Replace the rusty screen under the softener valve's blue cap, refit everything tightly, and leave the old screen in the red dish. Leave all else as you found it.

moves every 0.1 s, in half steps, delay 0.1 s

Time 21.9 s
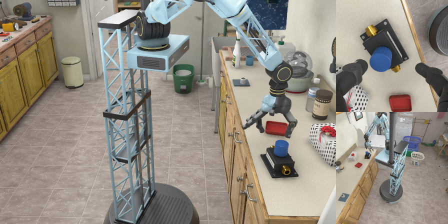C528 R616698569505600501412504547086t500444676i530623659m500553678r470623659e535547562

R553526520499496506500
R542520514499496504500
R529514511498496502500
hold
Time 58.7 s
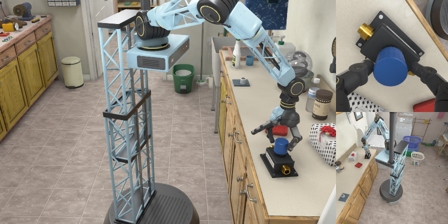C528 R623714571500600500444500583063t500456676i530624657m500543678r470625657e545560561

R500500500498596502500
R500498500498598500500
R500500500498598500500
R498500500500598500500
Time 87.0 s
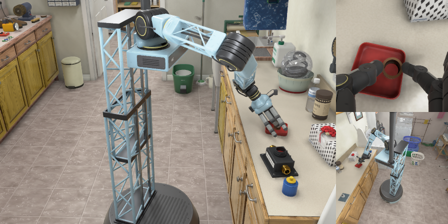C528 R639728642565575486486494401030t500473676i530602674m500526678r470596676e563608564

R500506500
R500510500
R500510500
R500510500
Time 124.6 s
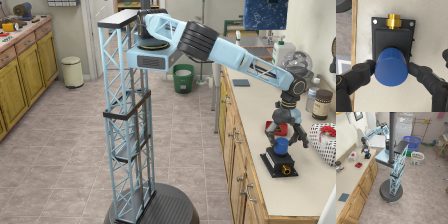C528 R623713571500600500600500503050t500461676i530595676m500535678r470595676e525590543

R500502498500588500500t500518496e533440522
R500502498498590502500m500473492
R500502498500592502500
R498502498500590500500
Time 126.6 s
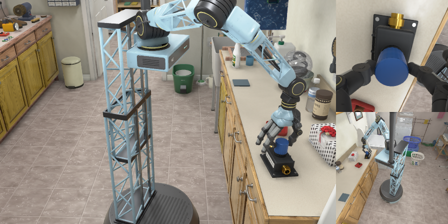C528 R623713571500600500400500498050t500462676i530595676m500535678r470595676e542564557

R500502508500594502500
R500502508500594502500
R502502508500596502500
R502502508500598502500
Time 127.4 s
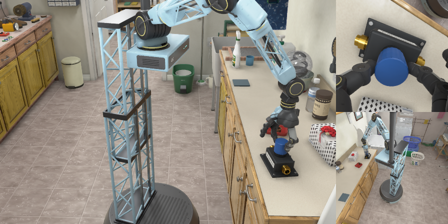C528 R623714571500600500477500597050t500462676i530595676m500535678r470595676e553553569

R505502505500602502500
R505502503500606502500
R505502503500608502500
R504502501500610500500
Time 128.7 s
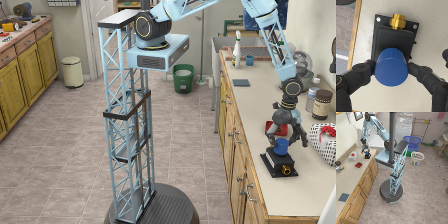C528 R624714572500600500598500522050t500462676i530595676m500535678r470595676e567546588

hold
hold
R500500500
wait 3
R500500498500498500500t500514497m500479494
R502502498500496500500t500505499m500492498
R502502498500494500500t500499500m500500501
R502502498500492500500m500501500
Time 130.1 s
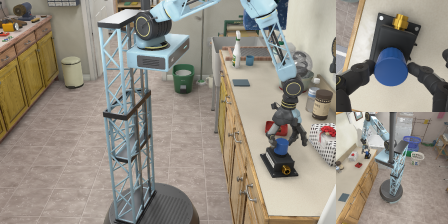C528 R624714572500600500592500538055t500459676i530595676m500537678r470595676e565547585

R500500500502388498500t500495500i500517491r500517491
R500500498502386498500t500497500i500517490r500517491
R500500500502388498500t500499500i500516489r500516489
R500500502500390500500t500501500i500514490r500514489
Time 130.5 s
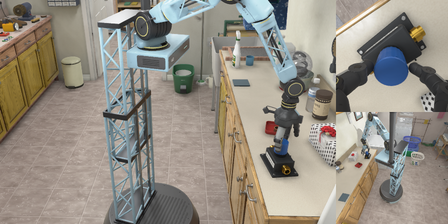C528 R624714571500600500540500592063t500455676i530611668m500541678r470611668e557551575

R500500502500392500500r500511491
R502500500502394498500i500507495
R500500500502398498500r500503497
R500500500502400498500
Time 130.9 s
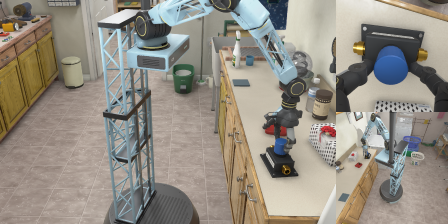C528 R624714572500600500466500594063t500455676i530623658m500541678r470623658e550556566

R500500502500402498500i500502498r500501499
R500500502500402500500
R500500500500404500500e469534465
R500500500502406500500i500503497
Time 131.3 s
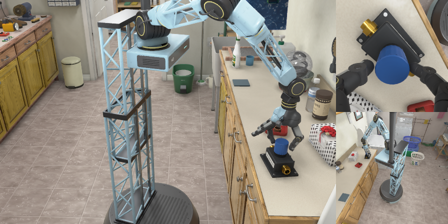C528 R624714572499600500414500551063t500455676i530622659m500541678r470625657e545562560

R500500500502408498500
R500500502502410498500
R500500502500410498500
R500500500500410498500
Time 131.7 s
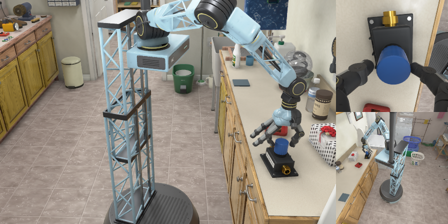C528 R624714572500600500401500489063t500455676i530622659m500541678r470625657e540568554

R500500500500408498500
R500500500502408500500
R500500502502408500500
R500500500500410500500
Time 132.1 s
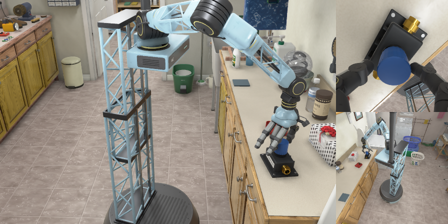C528 R624714572499600501427500432063t500455676i530622659m500542678r470625657e536573551

R500500500500410498500
R500500502500410498500
R500500500502410498500
R500500500500412500500
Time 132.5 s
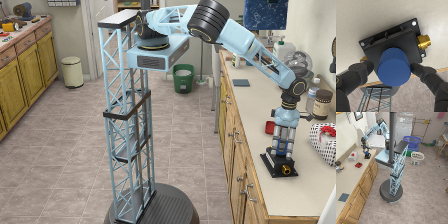C528 R624714572500600500482500402063t500455676i530622659m500542678r470625657e534576549

R500500500500414500500
R500500502500412500500
R500500500502412498500
R500498500502412498500
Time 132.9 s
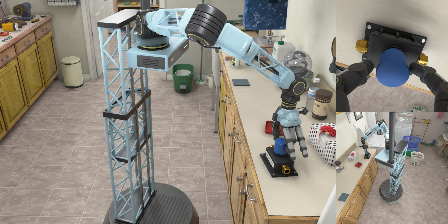C528 R624714572499600500542500409063t500455676i530622659m500542678r470625657e532580547

R498500500500412500500
R500500500500412500500
R500500500500412500500
R500500498500412498500e478542484
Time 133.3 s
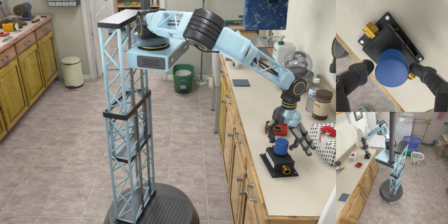C528 R624714572499600500587501451063t500455676i530622659m500542678r470625657e530583546

R500500500500412498500e469566478
R500500500502420500500e472558481
R500500500500448500500
R500500502500478500500
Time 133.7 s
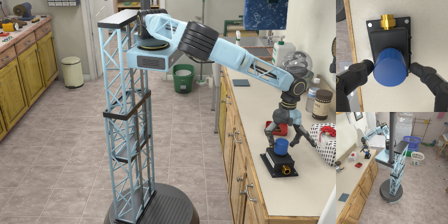C528 R624714571500600501600500506063t500455676i530622659m500542678r470625657e525592543

hold
hold
hold
R498500500500504500500t500503500i500502498m500496500
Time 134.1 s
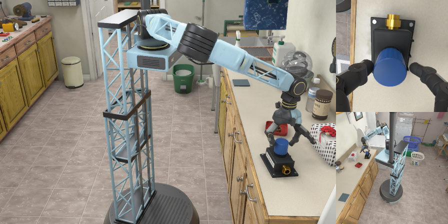C528 R624714571500600501599500511063t500455676i530622659m500542678r470625657e525592543

R498500500500508500500t500505500m500495500
R496500499500512500500t500505500m500495500
R496500499500516500500t500505500i500503497m500495500
R496500501500522500500t500501500m500499500
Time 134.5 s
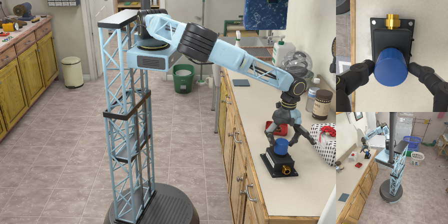C528 R623714571500600500600500505055t500459676i530621660m500538678r470625657e525592542

R498500500500534500500t500508498i500502498m500487497r500497503
R500502500500554500500t500519495i500499501m500470491r500495505e500500500
R500502498498574502500t500528491i500495504m500456482r500493506
R498502498498586502500t500525493i500493505m500460485r500492506e521466512
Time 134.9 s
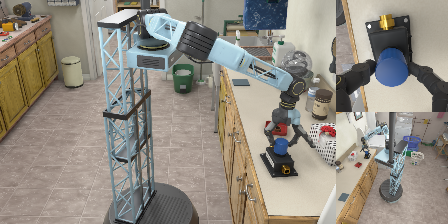C528 R623714572500600500597500476050t500463675i530619662m500535678r470622660e525591543

R498502498500588502500i500492506m500461486r500492506e521454514
R498500500500588500500t500522494i500492505m500465488r500492506e522452516
R496502499500588500500t500521495i500492505m500466489r500492505
R496502501500588502500t500520495i500493504m500467490r500492505
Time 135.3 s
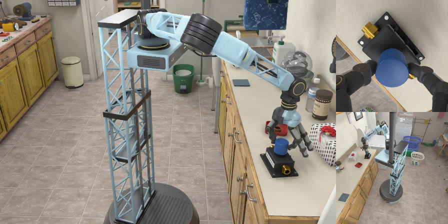C528 R624714571500600500566500425049t500463675i530609669m500536678r470612667e530583546

R496502501500588502500t500519495i500492504m500468490r500492505
R496502501500590502500t500518495i500493504m500468490r500492505
R494502501500592502500t500517496i500493503m500469491r500492504
R494502501500592502500i500494503m500470491
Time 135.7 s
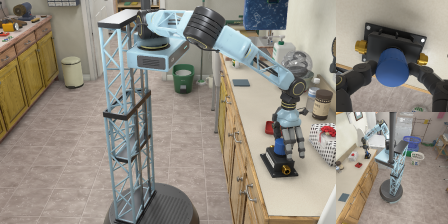C528 R624714571500600500510500400049t500464675i530601674m500536678r470602673e532579547

R495502503500590502500t500516496r500496502
R495502503500590502500i500497501m500471492r500496502
R495502505500592502500r500497501
R495502505500592502500m500472492
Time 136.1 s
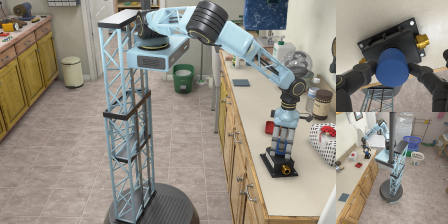C528 R624714571500600500449500414049t500463675i530595676m500536678r470596676e535575550

R497502505500592502500
R497502507502592502500
R497502507500590502500
R497502507500590500500
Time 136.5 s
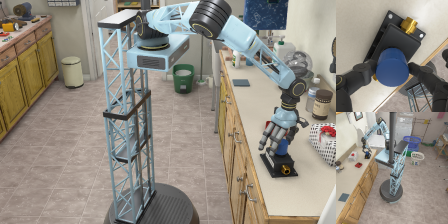C528 R623714570500600500408500462050t500463675i530594676m500536678r470595676e537570552

R498502509500590502500
R500502508500592502500
R500502508500592502500
R502502508500592500500
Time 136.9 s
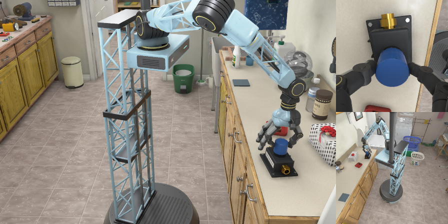C528 R623714571500600500403500524050t500463675i530594676m500536678r470595676e541565556

R502502508500592500500
R503502505500594502500
R503502505500594502500e523482522
R503502505500594502500
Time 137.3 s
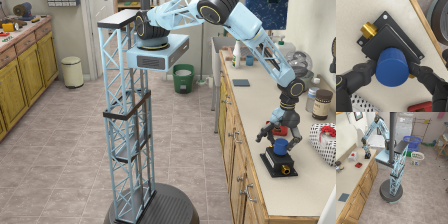C528 R623714571500600500437500578050t500463675i530594676m500536678r470595676e545560561

R505502505500596500500
R505502505500598500500
R505502505500600500500
R507502503500600502500
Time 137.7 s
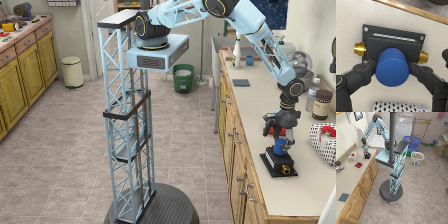C528 R623714571500600500499500600049t500463675i530594676m500536678r470595676e551555567

R507502503500602502500
R506502501500606500500
R506502501500608500500
R504502499500610500500
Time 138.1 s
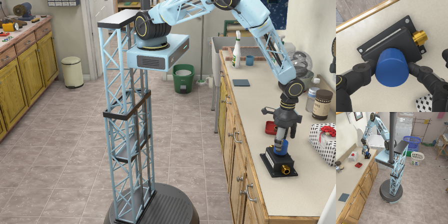C528 R623714572500600500565500576050t500463675i530594676m500536678r470595676e557551575

R504502497498610500500
R504502497498578500500
R504502497500536500500
hold
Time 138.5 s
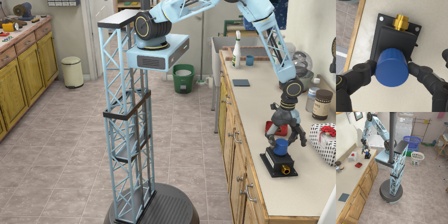C528 R623715572500600500597500524050t500463675i530594676m500535678r470595676e562548581

R501502496500500500500
hold
R500500500500500500500
hold
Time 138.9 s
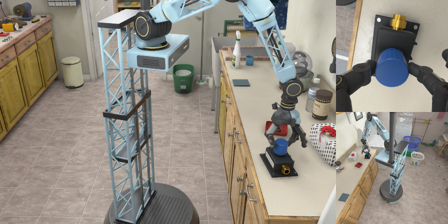C528 R623714572500600500597500522050t500463675i530594676m500535678r470595676e562548581

hold
hold
R500500500
hold
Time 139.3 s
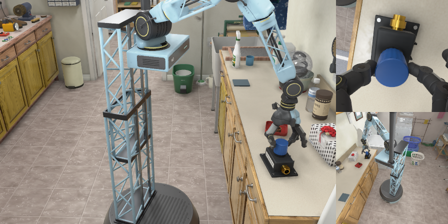C528 R623714572500600501597500522050t500463675i530594676m500535678r470595676e562548581

hold
hold
R502500498500498500500t500513497m500478494
R501502496500496500500t500505499m500491498
R501502496500494500500t500499500m500500501
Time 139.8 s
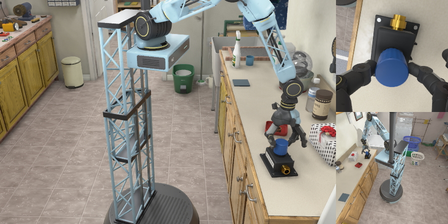C528 R623714572500600501597500524050t500462675i530594676m500536678r470595676e562548581

R501502496498492500500m500501500
R502502498498484500500
R502502498500470500500t500499500m500501500
R500500500502440500500t500498500m500502500
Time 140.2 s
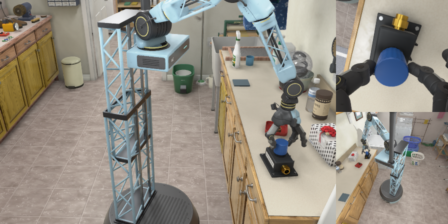C528 R623715572500600500594500534054t500460676i530594676m500537678r470595676e562549580

R500500498502410500500t500495500i500509496m500506500r500509496
R500500500500396498500t500495500i500519490r500519490
R500500502500394498500t500497500i500520489m500503500r500520488
R500500502502396498500i500517488r500516489
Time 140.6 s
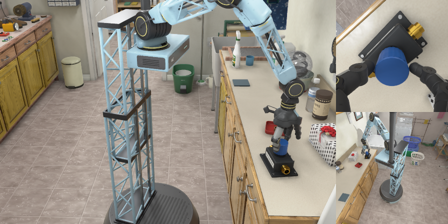C528 R623715572500600500553500585063t500456675i530611668m500542678r470611668e555552572

R500500500502398500500i500512491r500512490
R500500498500400500500i500508493r500509493
R502500502500402498500i500505495r500506495
R500500502502402498500i500502498
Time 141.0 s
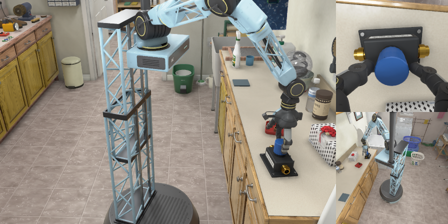C528 R624715572500600500485500599063t500456675i530621660m500542678r470624658e549558564

R498500500502402500500i500503497e463538458
R500500498500404500500i500503497
R502502502500406498500i500505496
R503500504502408498500i500503497
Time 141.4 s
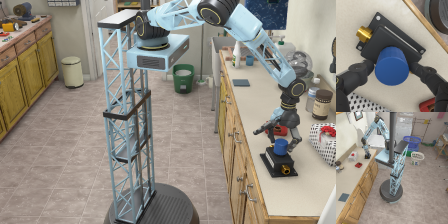C528 R624715572499600500426500567063t500456675i530620661m500542678r470624657e543564558

R500500502502410498500
R500500498500410498500i500505496
R498500500500408500500i500503497
R500498502500408500500
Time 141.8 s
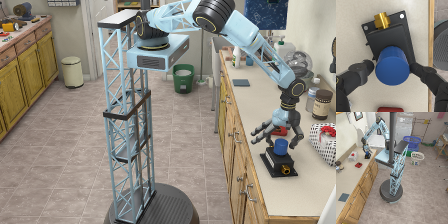C528 R623715572500600500400500510063t500456675i530621661m500542678r470624657e539569554

R500500500500408500500i500505496
R500502500502410498500i500505496
R500500500502410498500
R500498500502412498500i500503497
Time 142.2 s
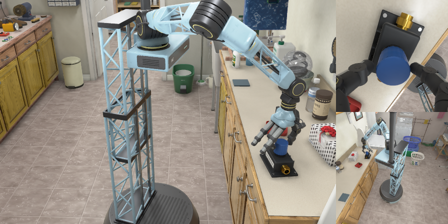C528 R624715572500600500414500448063t500456675i530623658m500542678r470624657e536574550

R498500500500412500500
R500500502500414500500
R500500502500412498500
R500500500500412498500
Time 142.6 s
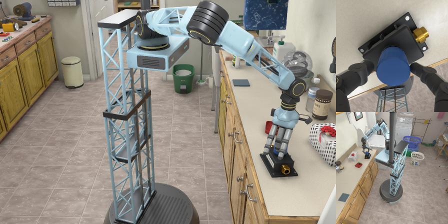C528 R624715572500600500460500408063t500456675i530624657m500542678r470624657e533577548

R500500500502412498500e483524487
R500500500500414500500
R500500500500412500500
R500500502500412500500
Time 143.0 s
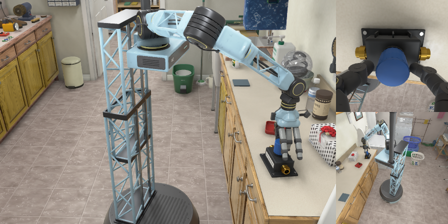C528 R624715572500600500520500402063t500456675i530624657m500542678r470624657e531581547

R500500500502412500500
R500500498502412498500
R500500498500412498500
R500500500500412498500
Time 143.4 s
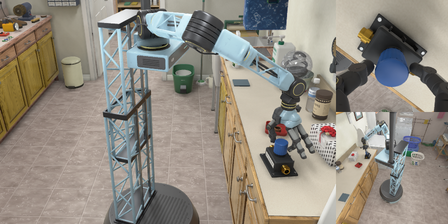C528 R623715571500600500573500432063t500456675i530624657m500542678r470624657e529584545

R500500502500412500500e491514494
R500500500500414500500
R500500500500414500500e484530489
R500498500500418500500
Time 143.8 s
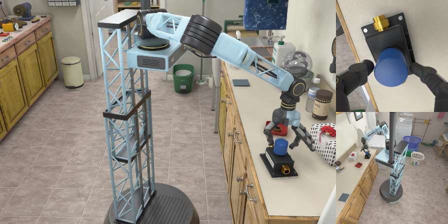C528 R624715572500600500599500487063t500456675i530625657m500542678r470624657e528587544

R498500500500446500500
hold
hold
R500500502500500500500
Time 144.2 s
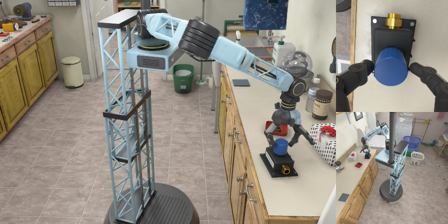C528 R623715572500600500599500511063t500456675i530625657m500542678r470624657e527589543

hold
R500500500
hold
R500500500500502500500t500503500m500496500
R498500500500506500500t500505500m500495500
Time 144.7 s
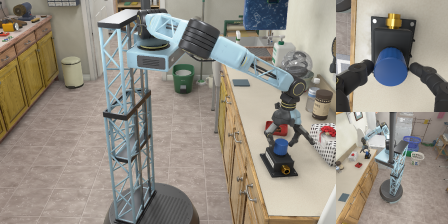C528 R623715572500600500599500511063t500456676i530625657m500542678r470624657e527589543

R498500500500510500500m500495500
R496500501500514500500t500505500m500495500
R498500502500520500500t500500501m500499500
R500500502500526500500t500508499i500498502m500487497r500498502
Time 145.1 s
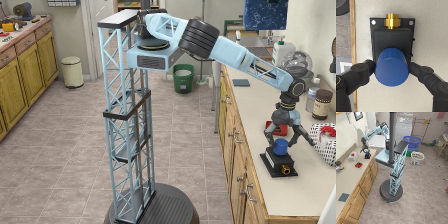C528 R623715572500600500600500501054t500460676i530625657m500538678r470624657e527589543

R500500500500542500500t500519495i500493506m500470490r500493506e507488505
R500502498500566500500t500529490i500493506m500457482r500493506
R498502498500582500500t500524493i500492506m500462486r500492506
R498500498500588502500t500524493i500492506r500492506
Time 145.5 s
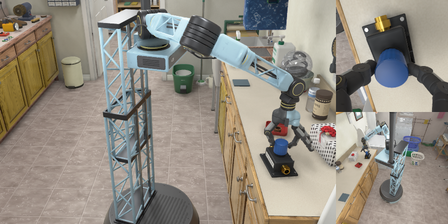C528 R623715572500600500592500461049t500463675i530617663m500535677r470617663e528586544

R498500500500588502500t500523494i500492506m500464488r500492506
R496500501500588502500t500521494i500492505m500466489r500492505
R496500501500586502500i500492505r500492505
R496500501500586502500t500519495i500492505m500467490r500492505
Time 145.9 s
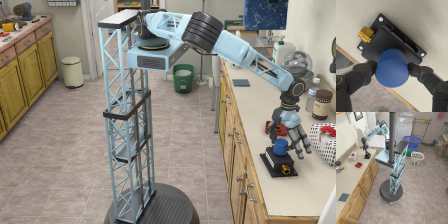C528 R624715572500600500553500415049t500463675i530607670m500536677r470607670e530583546

R496500501500588502500i500492505m500468490r500492505
R495500503500588502500i500493504r500493504e507488505
R495500503500588502500t500518495m500469490
R495502503500588502500
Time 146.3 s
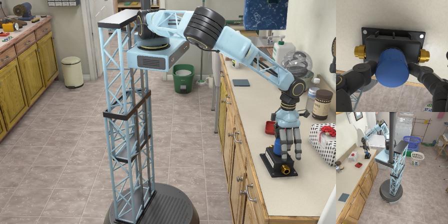C528 R623715571500600500495500400049t500463675i530599675m500536678r470599675e532580547

R496500503500590502500
R497500505502592502500i500498501r500498501
R497500505502592502500
R497500507500590502500e510488508
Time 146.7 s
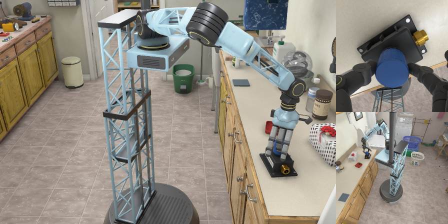C528 R623715571500600500437500423049t500463675i530598675m500536678r470598676e534576549

R497500507500590502500
R497500507500590500500
R500500508500590500500
R500500508500590500500
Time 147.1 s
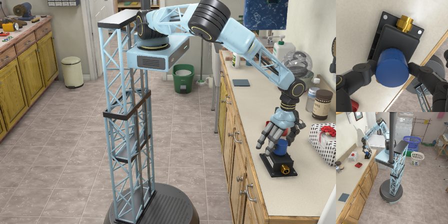C528 R623715571500600500403500475049t500463675i530597676m500536678r470597676e536573551

R502500508500592500500
R501500506500592500500
R504500507500590502500
R504500507502592502500
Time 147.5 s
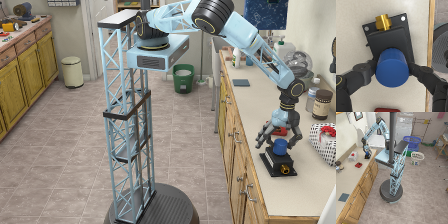C528 R623715571499600500407500537049t500463675i530597676m500536678r470597676e540568554

R504500507500592500500
R503500505500594500500e518478519
R503500504500594500500
R505500503500596502500
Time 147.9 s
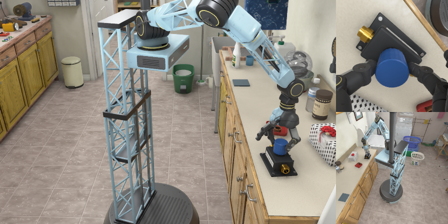C528 R623715572500600500449500586049t500463675i530597676m500536678r470597676e543563558

R505500503500594502500
R504500501500594500500
R504500501500596500500
R504500499500598500500
